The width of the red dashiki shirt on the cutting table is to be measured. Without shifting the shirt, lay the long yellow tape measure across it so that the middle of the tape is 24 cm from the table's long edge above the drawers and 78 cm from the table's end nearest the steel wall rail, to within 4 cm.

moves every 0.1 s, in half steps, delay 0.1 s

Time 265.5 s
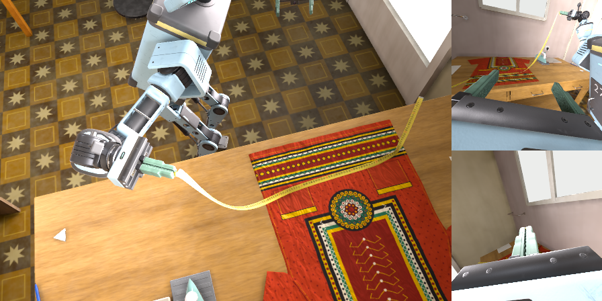C562 R462684337594490468468500405002e399756392 L547756530491507401401512510110e518791642

R493510500
R481522500501498503500
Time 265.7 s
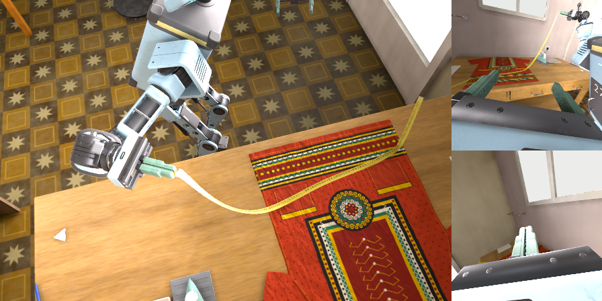C562 R462684337594490468468500405002e399756392 L547756530491507401401512510110e518791642

R464540497502498508500
R450560493503500514500
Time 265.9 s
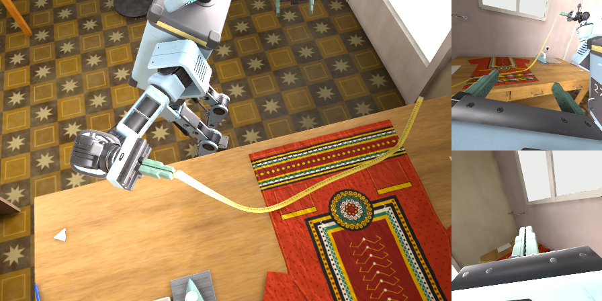C562 R461686337595491469469500405002e397758392 L548756530491507401401512510110e518791642

R439576492505500518500
R430586491505500518500
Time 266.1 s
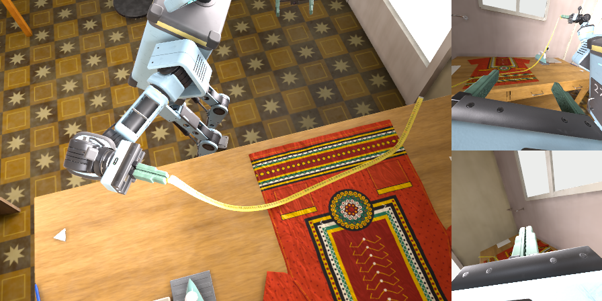C562 R456692336595495469469499405002e394760395 L547756530491507401401512510110e518791642

R428590490507500519500
R430592491507502519500
